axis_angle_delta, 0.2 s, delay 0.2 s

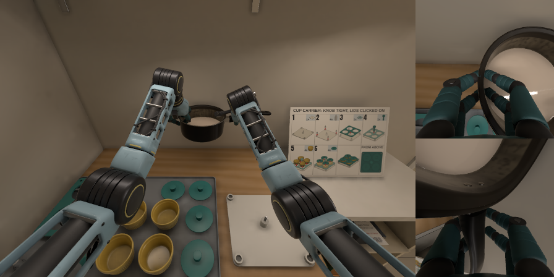R 767 -131 653, 78 -16 -61, 63 21 75, 0, tips 19 -7 131, 19 6 131, -19 7 130, -19 -6 130. L 725 110 656, 57 1 -82, 1 -100 0, 0, tips 18 6 130, 19 -6 131, -19 -6 131, -19 7 131. Base. Head 0 34. Camera 146 0 961, 82 0 -57, 0 -100 0

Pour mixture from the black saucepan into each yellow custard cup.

right position: 0.0 -0.1 0.0; rotation: 0.67 0.61 -0.42 0.5; thumb: 0.0 0.4 -0.1; index: 0.0 -0.3 -0.2; middle: 0.0 -0.3 -0.1; ring: 0.0 0.3 -0.1
left position: 0.1 -0.3 0.1; rotation: -0.32 -0.73 -0.60 0.3; thumb: 0.1 -2.3 -1.4; index: 0.0 3.5 -2.8; middle: 0.0 3.6 -3.0; ring: 0.0 -3.6 -2.9
base: -1.0 0.7 0.0
